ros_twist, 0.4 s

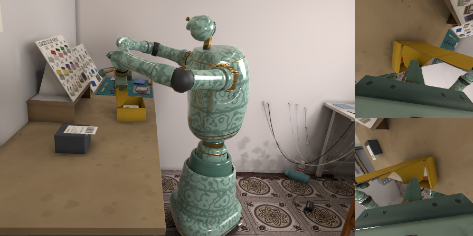R 511 -196 185, 7 64 -76, -13 -75 -64, 0. L 543 74 180, -8 -64 -77, -5 -77 64, 0. Base. Camera 681 1431 528, -28 -90 -33, -96 27 9

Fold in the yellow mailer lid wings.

right_twist: {linear: {x: 0.075, y: 0.035, z: -0.001}, angular: {x: 0.01, y: 0.20, z: -0.17}}
right_gripper: {position: 0.000}
left_twist: {linear: {x: 0.056, y: -0.033, z: 0.001}, angular: {x: 0.05, y: 0.22, z: 0.30}}
left_gripper: {position: 0.000}
cmd_vel: {linear: {x: 0.000, y: 0.000}, angular: {z: 0.000}}
